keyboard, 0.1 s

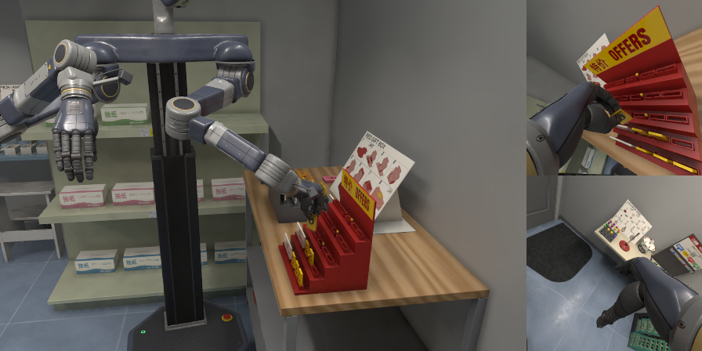R -365 286 817, 0 100 0, 25 0 -97, 96, tips 15 -12 123, 21 106 124, 4 106 125, -13 107 122, -28 104 102. L 140 512 1048, 12 96 23, -70 25 -67, 1, tips 15 -39 124, 24 -56 125, 6 -55 125, -10 -43 56, -22 -42 51. Base. Camera 700, 0 35 94, 100 -1 0

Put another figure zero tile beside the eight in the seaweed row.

L> f5 s18 k1 e6 x1
